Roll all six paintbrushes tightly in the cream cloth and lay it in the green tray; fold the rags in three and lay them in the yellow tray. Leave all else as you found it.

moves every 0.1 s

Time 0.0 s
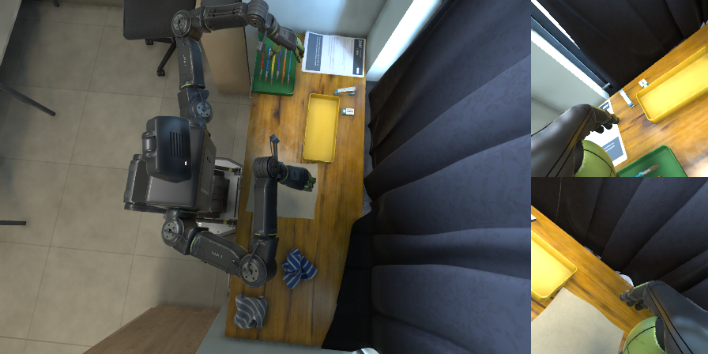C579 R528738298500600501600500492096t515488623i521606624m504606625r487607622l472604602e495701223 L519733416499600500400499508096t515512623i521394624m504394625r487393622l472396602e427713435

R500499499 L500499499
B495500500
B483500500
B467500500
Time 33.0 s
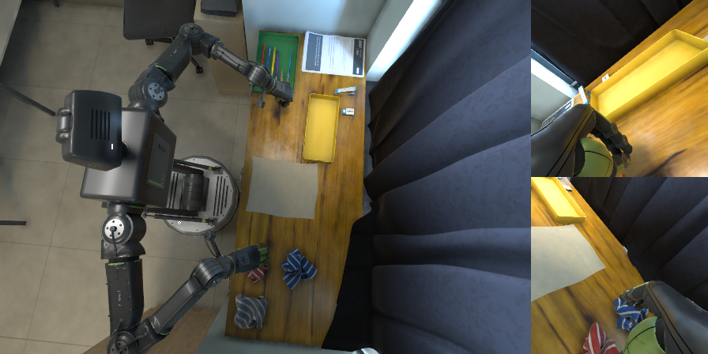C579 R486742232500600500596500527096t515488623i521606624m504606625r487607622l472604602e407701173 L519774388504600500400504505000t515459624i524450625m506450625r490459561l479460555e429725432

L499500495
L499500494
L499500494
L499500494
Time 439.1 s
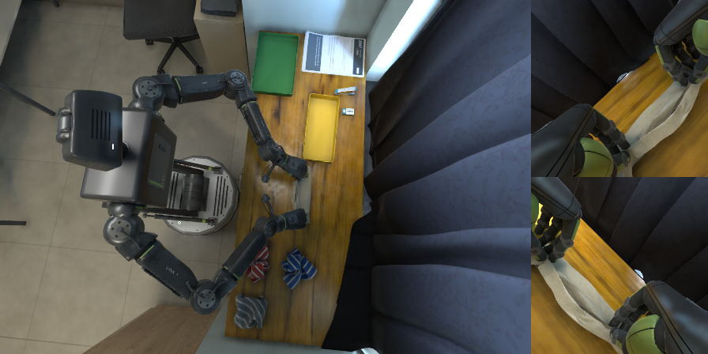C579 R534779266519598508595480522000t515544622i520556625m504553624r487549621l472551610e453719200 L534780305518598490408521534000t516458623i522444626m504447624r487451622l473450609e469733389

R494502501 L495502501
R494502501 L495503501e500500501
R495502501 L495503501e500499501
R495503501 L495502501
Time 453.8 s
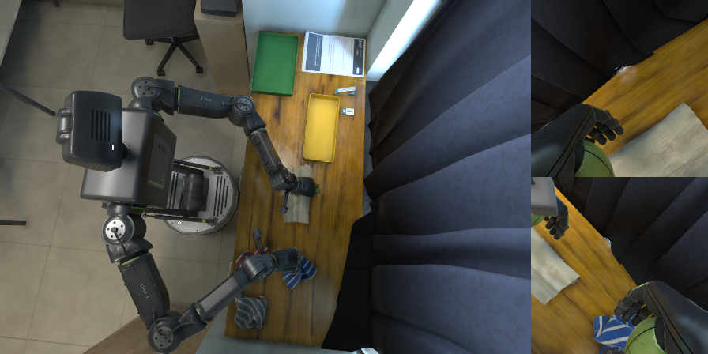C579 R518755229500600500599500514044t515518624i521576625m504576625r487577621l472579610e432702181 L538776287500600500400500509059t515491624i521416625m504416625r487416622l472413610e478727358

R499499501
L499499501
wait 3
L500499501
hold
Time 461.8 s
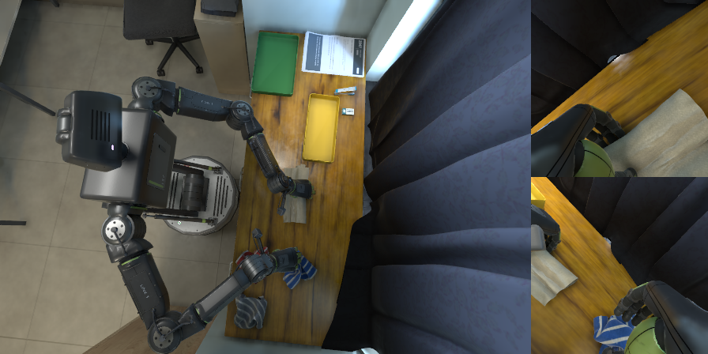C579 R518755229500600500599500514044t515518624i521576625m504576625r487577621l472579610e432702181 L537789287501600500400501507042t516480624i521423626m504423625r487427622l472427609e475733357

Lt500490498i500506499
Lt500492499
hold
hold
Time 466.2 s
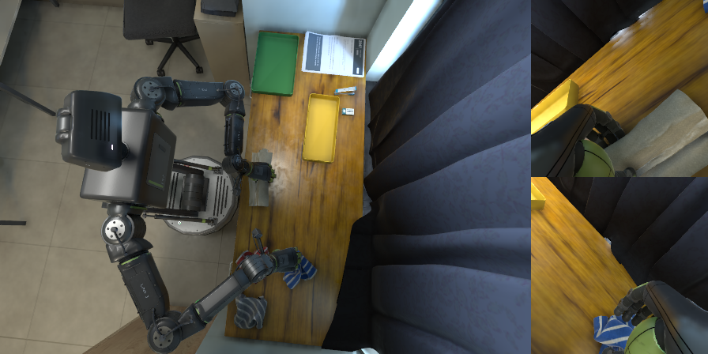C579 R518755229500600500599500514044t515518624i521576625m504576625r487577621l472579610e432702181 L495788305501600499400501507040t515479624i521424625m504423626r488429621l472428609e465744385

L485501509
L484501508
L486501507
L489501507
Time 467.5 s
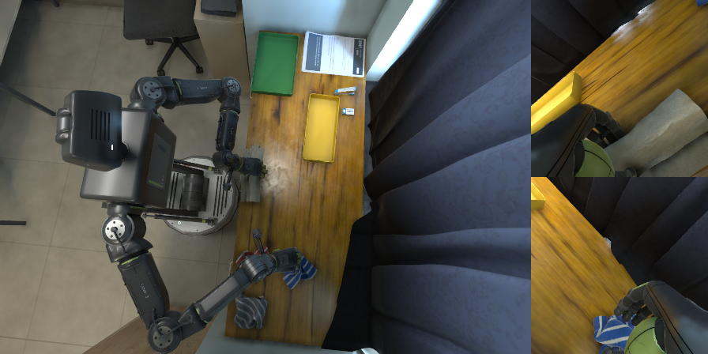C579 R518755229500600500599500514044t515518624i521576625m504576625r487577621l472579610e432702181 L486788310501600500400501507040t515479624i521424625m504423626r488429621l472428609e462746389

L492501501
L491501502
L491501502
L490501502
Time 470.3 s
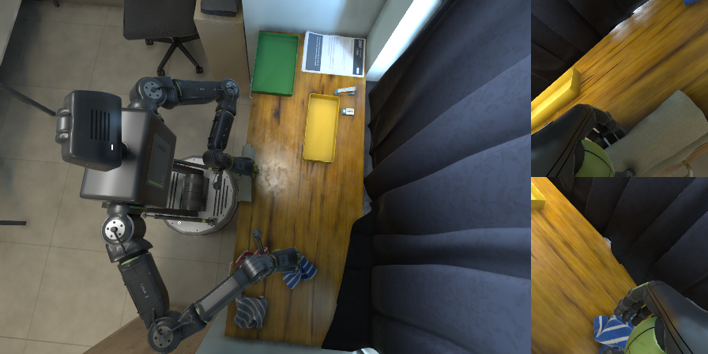C579 R518755229500600500599500514044t515518624i521576625m504576625r487577621l472579610e432702181 L477788311500600500400500508041t515480624i521424625m504424626r488426621l472425609e460748389

L500500500t500504500i500499501m501500500r500495500l500495500
L500500500
Li500499500m500499499
hold
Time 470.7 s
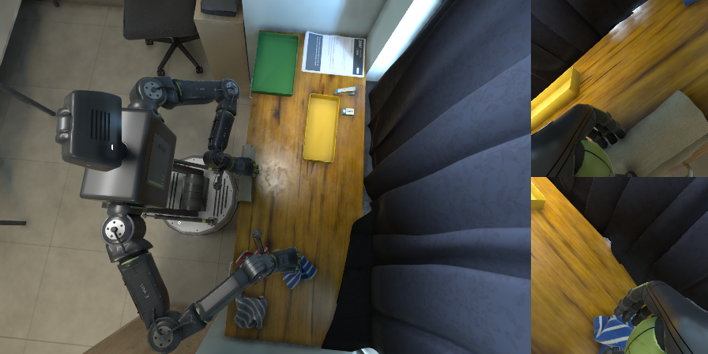C579 R518755229500600500599500514044t515518624i521576625m504576625r487577621l472579610e432702181 L477788310500600500400500508045t515483624i521423626m504424625r488423621l472421609e460749389

L500499501
hold
Lm500500501
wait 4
L499500501500500499500
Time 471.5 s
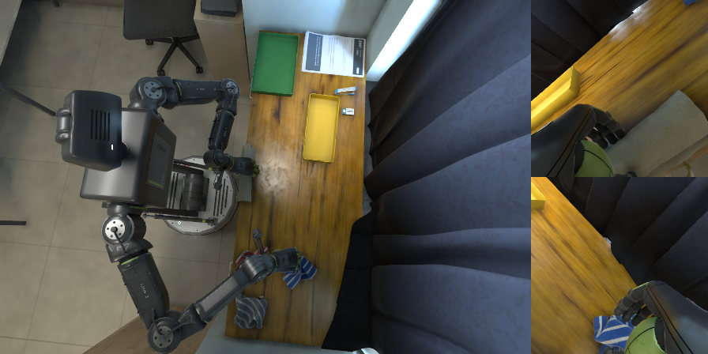C579 R518755229500600500599500514044t515518624i521576625m504576625r487577621l472579610e432702181 L477788310500600500400500508046t515484624i521423625m504423626r488423621l472421609e460748389

L499500501500500498500
L498500501500500497500l500499500
L498500501500500496500e501499500
L498500501500500495500
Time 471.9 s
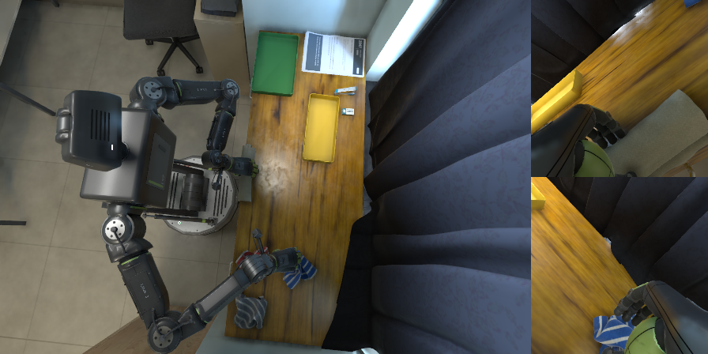C579 R518755229500600500599500514044t515518624i521576625m504576625r487577621l472579610e432702181 L477788311505600500400505508046t515484624i521423625m504423626r488423621l472420609e460749389

L499500501500500495500
L499500501499500495500r500499500
L499501501499500496500
L498501501500500496500
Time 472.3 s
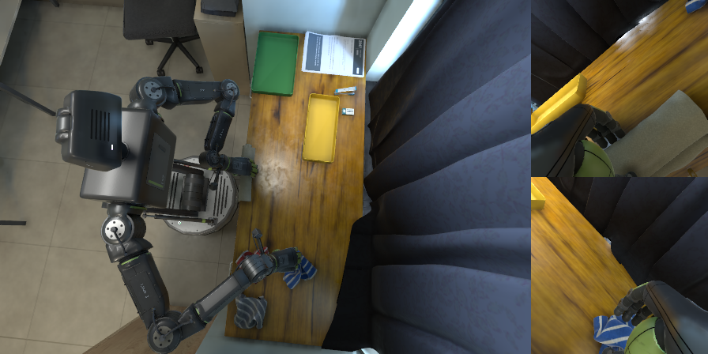C579 R518755229500600500599500514044t515518624i521576625m504576625r487577621l472579610e432702181 L477789311511599499401511508046t515484624i521423625m504423626r488422621l472420609e459749389

L499501501500500496500
L499501501500500497500
L499502501500500498500
L499502501500500498500
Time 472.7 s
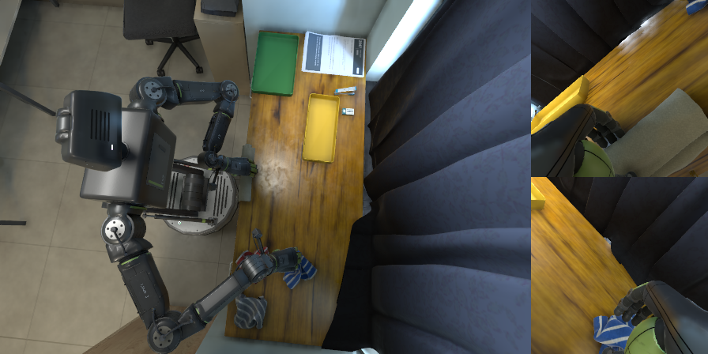C579 R518755229500600500599500514044t515518624i521576625m504576625r487577621l472579610e432702181 L477790311515599499401515508046t515484624i521422625m504423626r488422621l472420609e458750389

hold
L499501501m500499500
L499501501
L499501501500500499500m500500499
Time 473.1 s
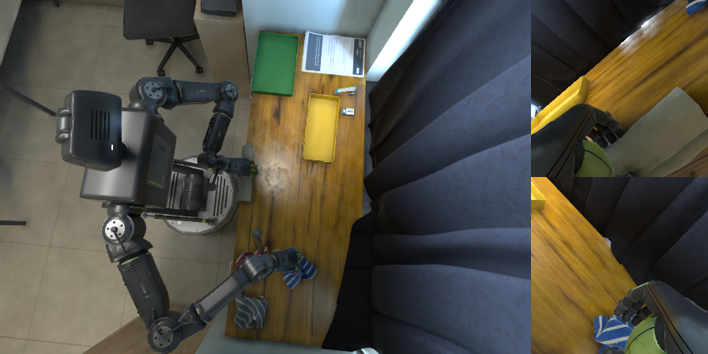C579 R518755229500600500599500514044t515518624i521576625m504576625r487577621l472579610e432702181 L477790311516599499402516508047t515484624i521422625m504422626r488422621l472420609e458750389

hold
hold
hold
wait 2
Li500501500
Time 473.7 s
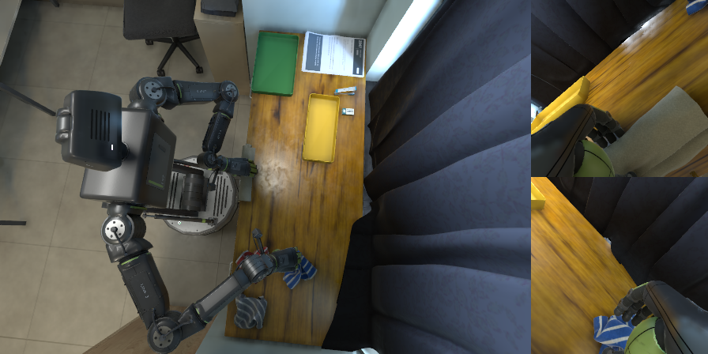C579 R518755229500600500599500514044t515518624i521576625m504576625r487577621l472579610e432702181 L477791311517599499402517508047t515484624i521422625m504422625r488422621l472420609e458751389

L499500500499499501500
hold
L500501501500500501500m500500501
L500501501500500501500
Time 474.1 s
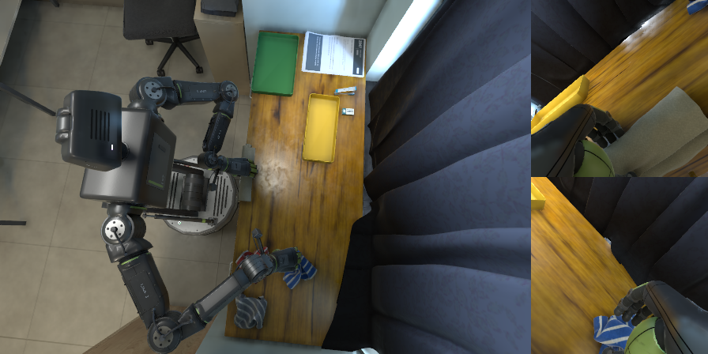C579 R518755229500600500599500514044t515518624i521576625m504576625r487577621l472579610e432702181 L477791310516599499402516507046t515484624i521422625m504423625r488422621l472420609e458751389

L499499501500500500500
hold
hold
hold
hold
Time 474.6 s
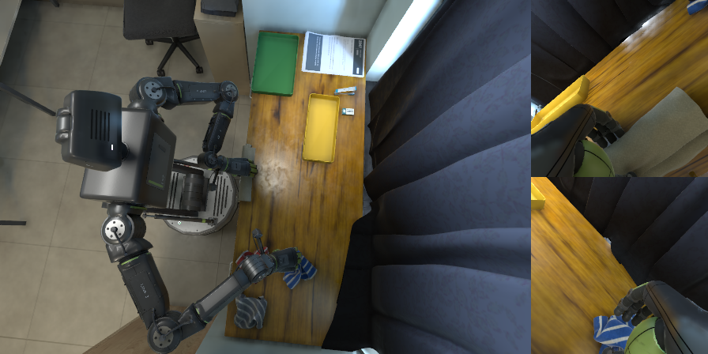C579 R518755229500600500599500514044t515518624i521576625m504576625r487577621l472579610e432702181 L477790310516599499402516507047t515484624i521422625m504422626r488422621l472420609e458751389

hold
L499500501500500501500
Lt500498500i500501500m500501500r500505500l500504500
Lt500499500i500502500r500501500l500501500
L498500501i500501500r500504500l500503500
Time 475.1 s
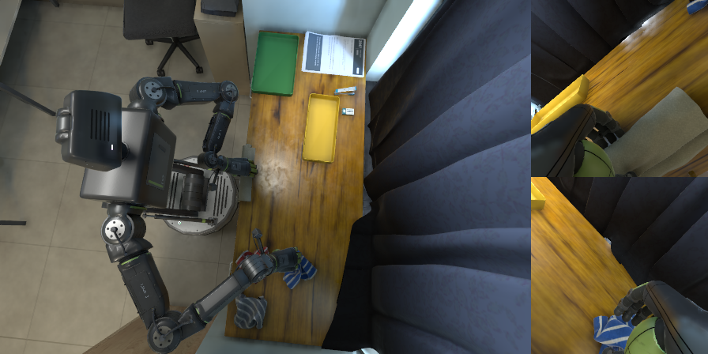C579 R518755229500600500599500514044t515518624i521576625m504576625r487577621l472579610e432702181 L477790310516599499401516507046t515484624i521423625m504422626r488424621l472422609e458751389

L497500501500500499500t500495499i500503499m500502499r500504500l501504500
Lt501491499i500505499m500503499
L498500501
L498499502t500491499m500502500l500501500
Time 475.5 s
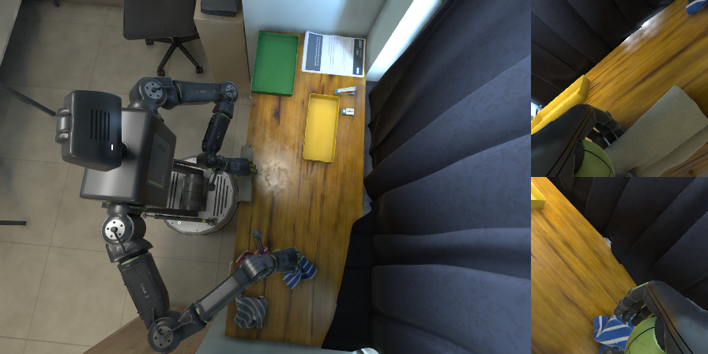C579 R518755229500600500599500514044t515518624i521576625m504576625r487577621l472579610e432702181 L476791310516599499402516507043t516482624i521423625m504424625r488425622l473426609e458751389

L498499502499500499500
L498500501m500502500r500503500
L498500501i500505500
L498499501
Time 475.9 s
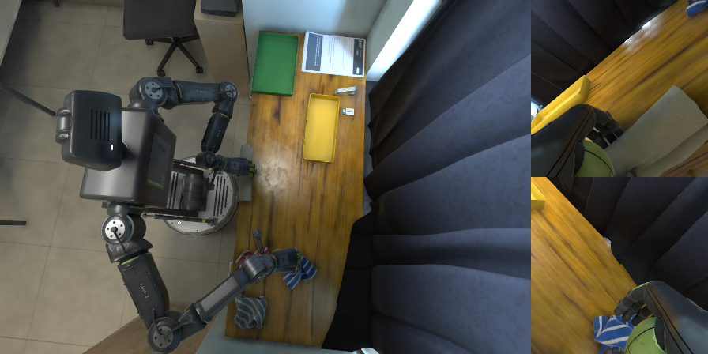C579 R518755229500600500599500514044t515518624i521576625m504576625r487577621l472579610e432702181 L476790311517598498402517507043t515482624i521423625m504424625r488425622l473426609e457751389

L498499501m500503500
L498500501500500499500r500504500l500501500
L498500501t500491499
hold
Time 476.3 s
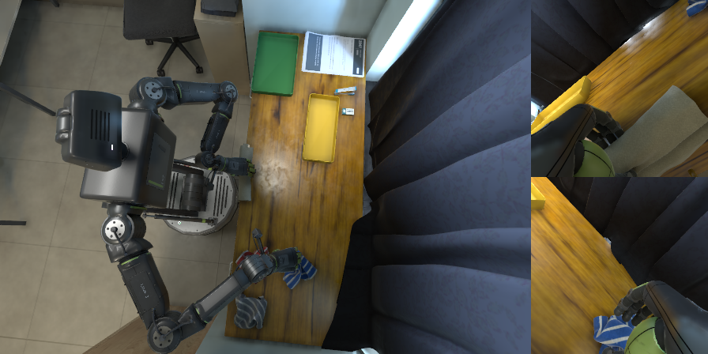C579 R518755229500600500599500514044t515518624i521576625m504576625r487577621l472579610e432702181 L476790311518598499402518507043t516482624i521423625m504424626r487426622l472427609e457752389

Lm500503499r500504499
Li500506499
hold
hold
hold
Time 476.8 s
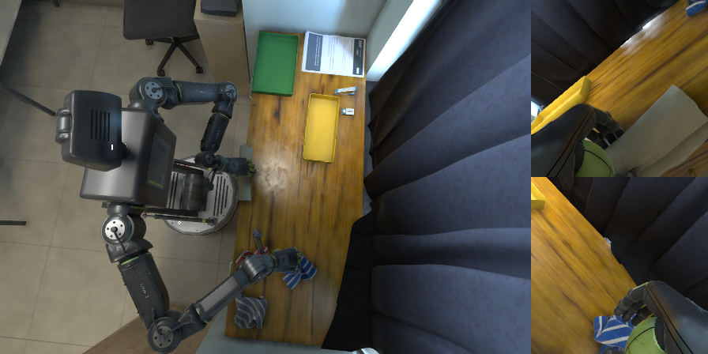C579 R518755229500600500599500514044t515518624i521576625m504576625r487577621l472579610e432702181 L475790311518598499402518507043t516482624i521424625m504425625r487427622l472427609e457752389

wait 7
L499499501
hold
L499498501
L499497501
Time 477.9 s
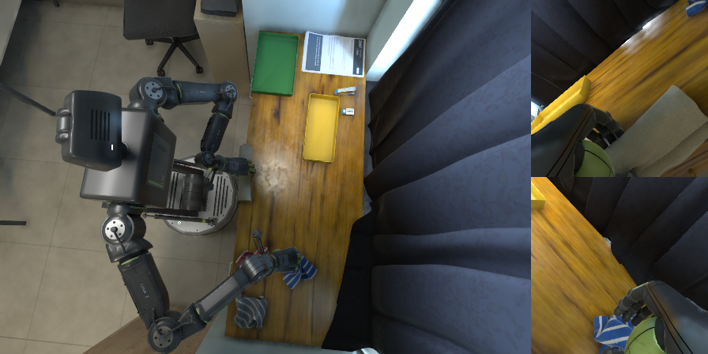C579 R518755229500600500599500514044t515518624i521576625m504576625r487577621l472579610e432702181 L475790311518598499402518507043t516482624i521424625m504425625r487427622l472427609e457752389

L499496501
L500496501t500491499m500502500l500501500
L500496500i500505500m500502500r500503500l500502500
L499496500t500495499i500504500m500503500r500503500l500503500
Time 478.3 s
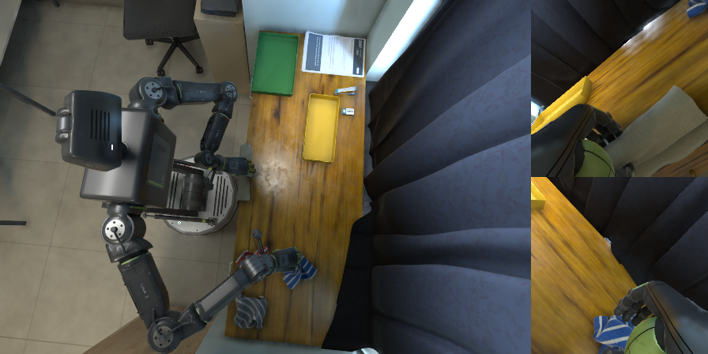C579 R518755229500600500599500514044t515518624i521576625m504576625r487577621l472579610e432702181 L475789311518598499402518507031t516474624i521428625m504427625r487430621l472428609e457751389

L499496501i500504500r500503500l500503500
L500496501t500496499i500504499m500503500r500503500l500503500
L500497501t500497500i500503500
L499497501t500497500i500503500m500502500r500502500l500502500
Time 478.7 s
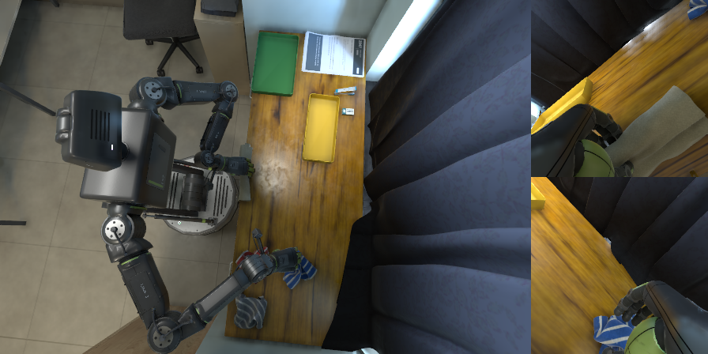C579 R518755229500600500599500514044t515518624i521576625m504576625r487577621l472579610e432702181 L475788311518598499402518507025t516471623i521432625m504431625r487433622l472432609e458751389

Lt500497500m500502500r500502500
Lt500496499i500504499m500502500r500503500l500502500
L499498500t500495499m500502500l500502500
Li500504499m500502500l500502500
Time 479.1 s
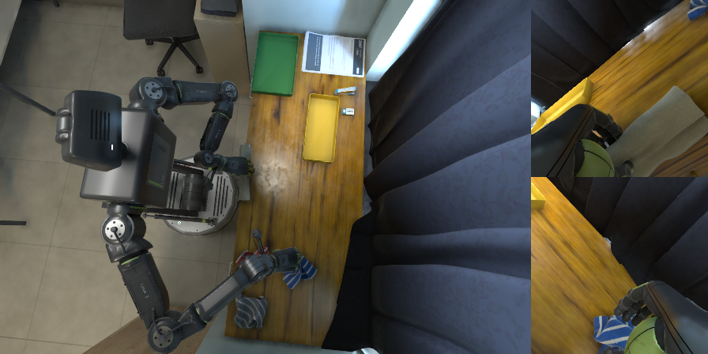C579 R518755229500600500599500514044t515518624i521576625m504576625r487577621l472579610e432702181 L475787311518598499402518507021t516470623i521433625m504433625r487436622l472434609e458751389

hold
Li500503500m500501500r500502500l500501500
Lt500497500m500501500l500501500
Li500504500l500502500
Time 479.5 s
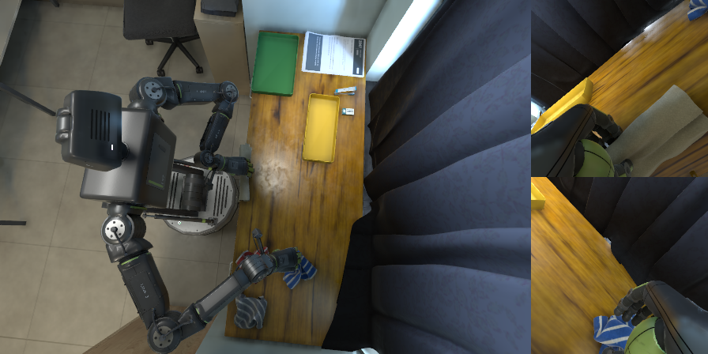C579 R518755229500600500599500514044t515518624i521576625m504576625r487577621l472579610e432702181 L475787311518598499402518507019t516469623i521434625m504434625r487437622l472435609e458751388

Lt500495499m500502500r500502500
Lr500503500l500502500
Lt500497499
Lt500498500r500503499l501502500
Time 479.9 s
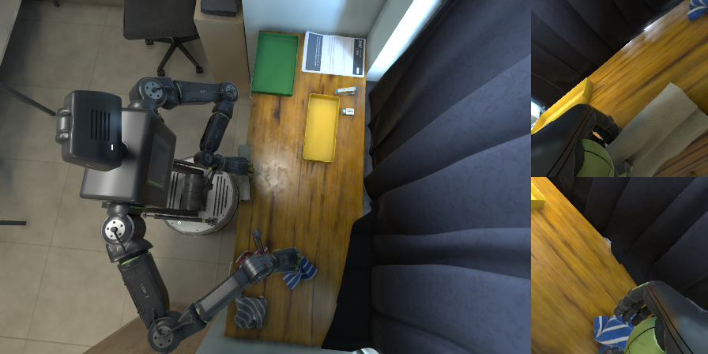C579 R518755229500600500599500514044t515518624i521576625m504576625r487577621l472579610e432702181 L475787311518598499402518507018t516469624i521435625m504436625r487438622l472437609e458751388

Lt500499500i500502499
hold
Lt499499500i500501500
hold
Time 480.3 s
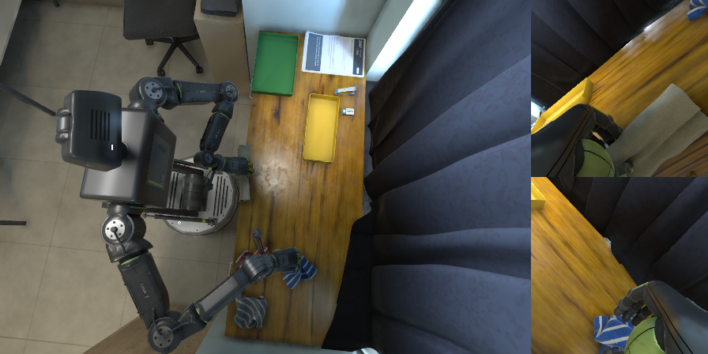C579 R518755229500600500599500514044t515518624i521576625m504576625r487577621l472579610e432702181 L475787311518598499402518507019t516470624i521435625m504436625r487440622l473439609e458751388

hold
hold
hold
Lt500499500
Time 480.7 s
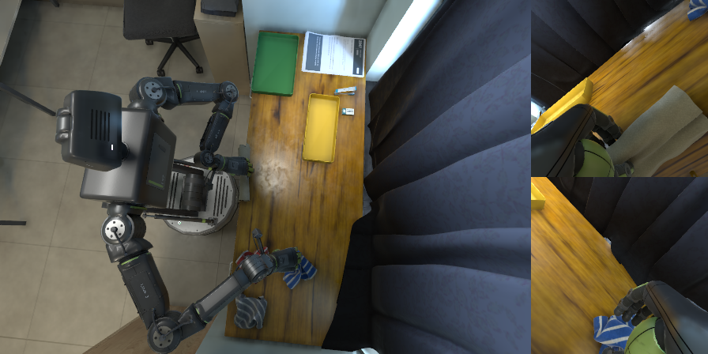C579 R518755229500600500599500514044t515518624i521576625m504576625r487577621l472579610e432702181 L475787311518598499402518507020t515471624i521435625m504436625r487440622l473439609e458751388

hold
hold
Lr500501500l500501500
hold
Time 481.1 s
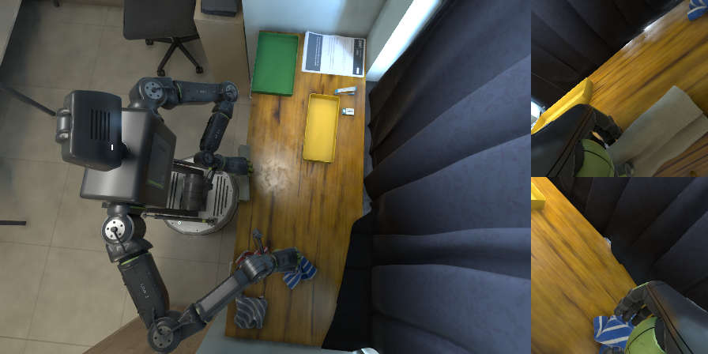C579 R518755229500600500599500514044t515518624i521576625m504576625r487577621l472579610e432702181 L475787311518598499402518507020t515471625i521435625m504436625r487440621l473439609e458751388

hold
hold
hold
hold
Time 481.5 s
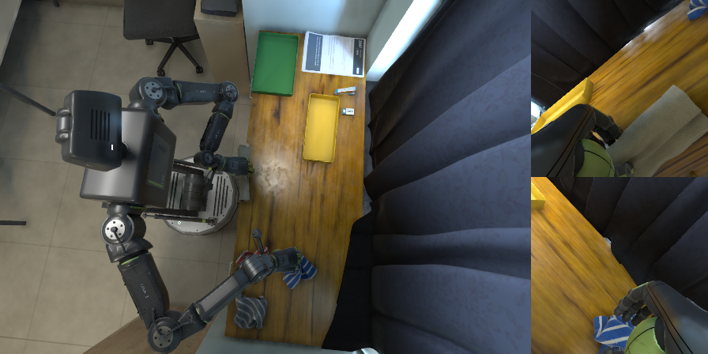C579 R518755229500600500599500514044t515518624i521576625m504576625r487577621l472579610e432702181 L475787311518598499402518507021t515471625i521436625m504436625r487440622l473439609e458751388

hold
hold
hold
hold
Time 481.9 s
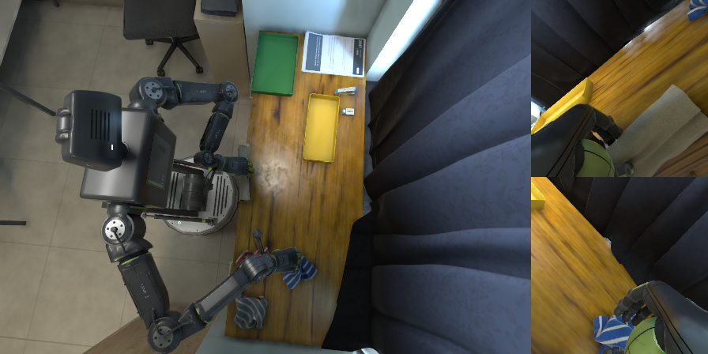C579 R518755229500600500599500514044t515518624i521576625m504576625r487577621l472579610e432702181 L475787311518598499402518507020t515471625i521436625m504436625r487440622l473439609e458751388

hold
hold
hold
hold
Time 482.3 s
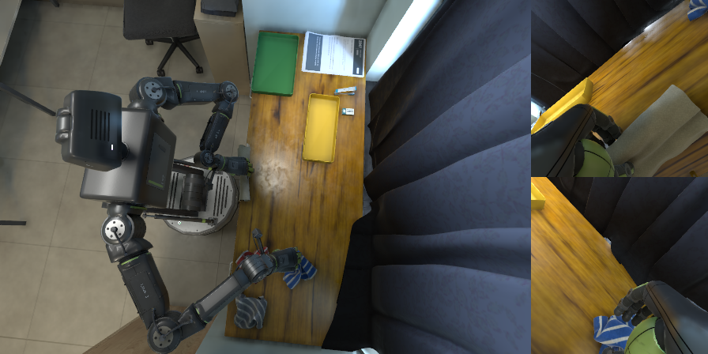C579 R518755229500600500599500514044t515518624i521576625m504576625r487577621l472579610e432702181 L475787311518598499402518507020t515471625i521436625m504436625r487440622l473439609e458751388

hold
hold
hold
hold
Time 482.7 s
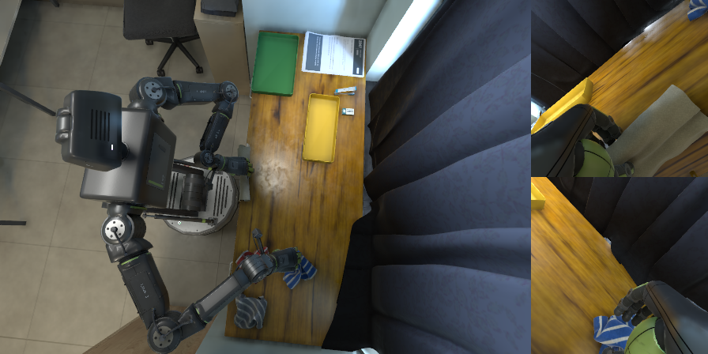C579 R518755229500600500599500514044t515518624i521576625m504576625r487577621l472579610e432702181 L475787311518598499402518507020t515471625i521436625m504436625r487440622l473439609e458751388

hold
hold
hold
hold
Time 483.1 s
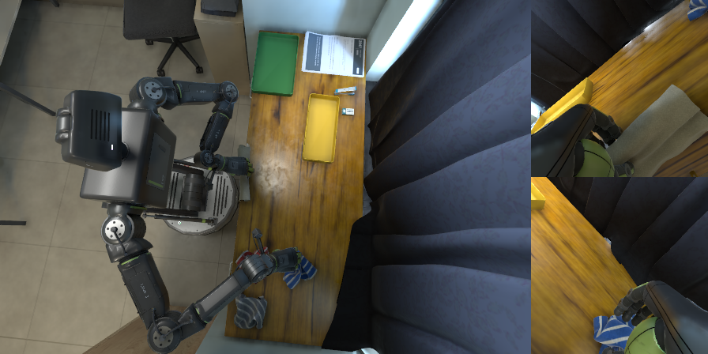C579 R518755229500600500599500514044t515518624i521576625m504576625r487577621l472579610e432702181 L475787311518598499402518507020t515471625i521436625m504436625r487440622l473439609e458751388

L500499501
L500498501
L500497501
L500496501
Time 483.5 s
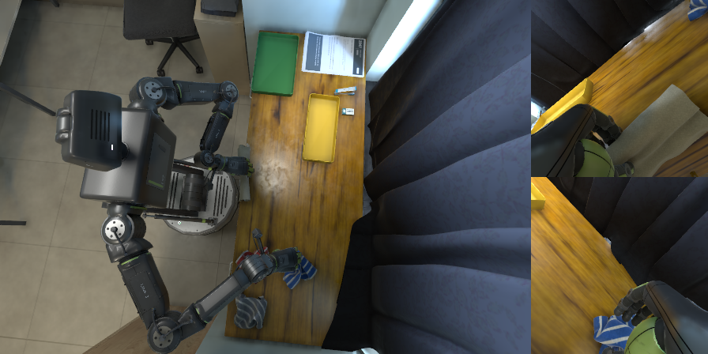C579 R518755229500600500599500514044t515518624i521576625m504576625r487577621l472579610e432702181 L475787311518598499402518507020t515471625i521436625m504436625r487440622l473440609e458751388

L500495501
L500495501
L500495501
L500494501
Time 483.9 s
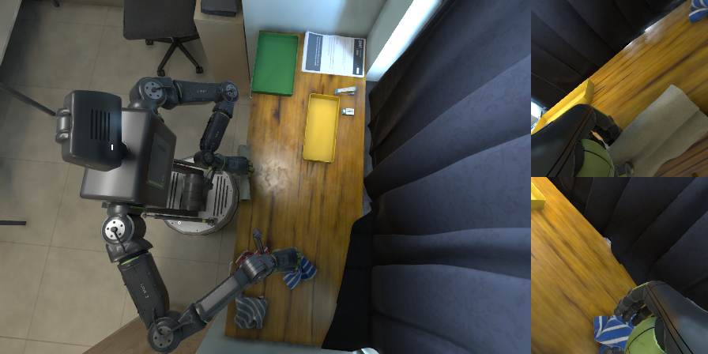C579 R518755229500600500599500514044t515518624i521576625m504576625r487577621l472579610e432702181 L476785311518598499402518507020t515471625i521436625m504436625r487441622l473440609e458750388

L500494500
L500494500
L500495501
L501495501
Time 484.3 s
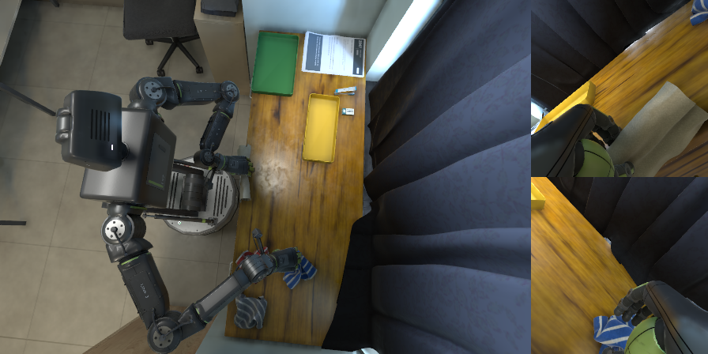C579 R518755229500600500599500514044t515518624i521576625m504576625r487577621l472579610e432702181 L476783311518598499402518507020t515471625i521436625m504436625r487441622l473440609e459750388

L500495501
L500496501
L500497501
L500497501
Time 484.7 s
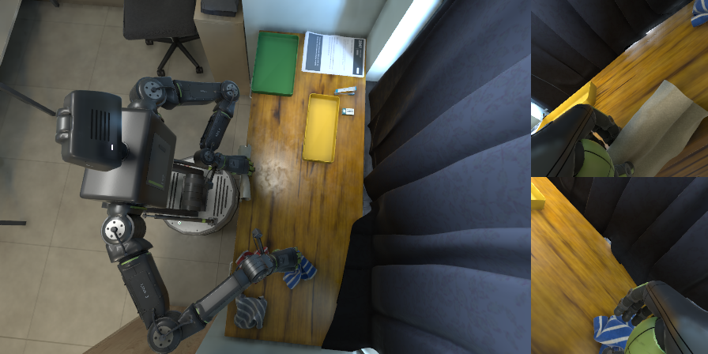C579 R518755229500600500599500514044t515518624i521576625m504576625r487577621l472579610e432702181 L477782311518598499402518507020t515471625i521436625m504436625r487441622l473440609e459750388

hold
hold
hold
hold
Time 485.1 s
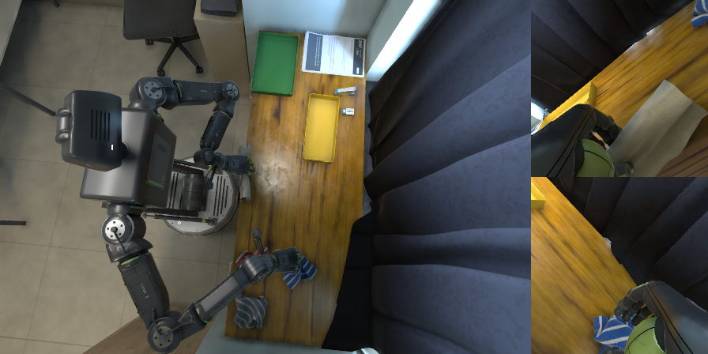C579 R518755229500600500599500514044t515518624i521576625m504576625r487577621l472579610e432702181 L477782311518598499402518507020t515471625i521436625m504436625r487441622l473440609e459749388

hold
hold
hold
hold
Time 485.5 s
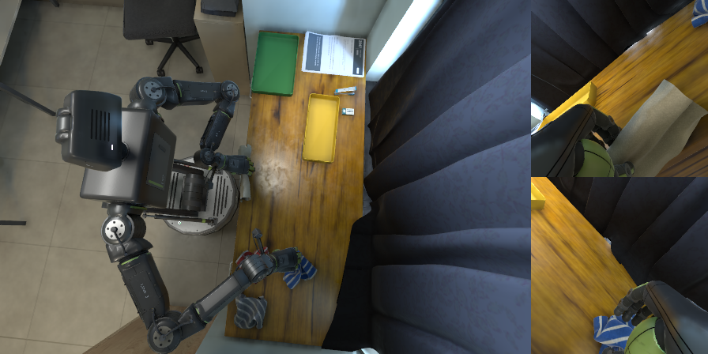C579 R518755229500600500599500514044t515518624i521576625m504576625r487577621l472579610e432702181 L477782311518598499402518507020t515471625i521436625m504436625r487441622l473440609e459749388

hold
L501499501
L502500500
L503500500e503496501
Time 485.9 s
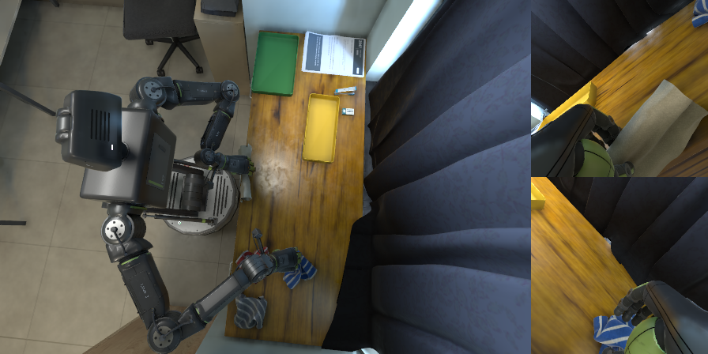C579 R518755229500600500599500514044t515518624i521576625m504576625r487577621l472579610e432702181 L477782311518598499402518507020t515471625i521436625m504436625r487441622l473440609e460749388

L503501500
L504501501
L504501501
L505501501
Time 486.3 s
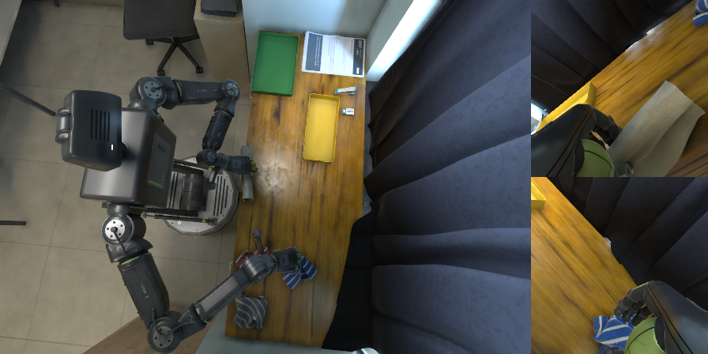C579 R518755229500600500599500514044t515518624i521576625m504576625r487577621l472579610e432702181 L479783310518598499402518507020t515471625i521436625m504436625r487441622l473440609e460748388

L505501501
L505501500
L505501500
L504501500
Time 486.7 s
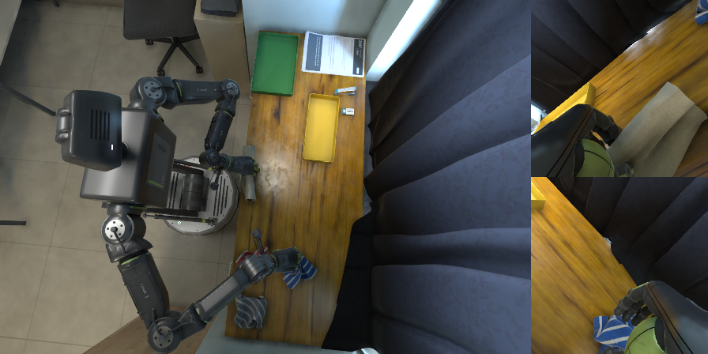C579 R518755229500600500599500514044t515518624i521576625m504576625r487577621l472579610e432702181 L482784310518598499402518507020t515471625i521436625m504436625r487441622l473440609e460748389

L504501501
L505501501
L505501501
L504501501
